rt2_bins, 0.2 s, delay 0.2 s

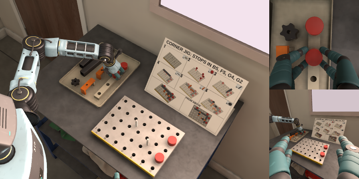R 439 -128 321, 31 94 -15, 95 -32 -2, 112, tips 19 -66 131, 19 66 131, -19 66 131, -19 -66 131. L 439 539 43, 19 20 -96, 72 -69 0, 25, tips 19 20 131, 19 -21 131, -19 -21 131, -19 20 131. Base. Camera 382 -401 1192, 10 58 -81, 99 -16 0

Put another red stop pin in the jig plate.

0 128 128 128 128 128 128 0 128 128 128 128 128 128 128 128 128 128 128 128 128 128 132 128 128 128 236 128 121 126 128 138 124 128 136 124 128 120 124 128 128 128
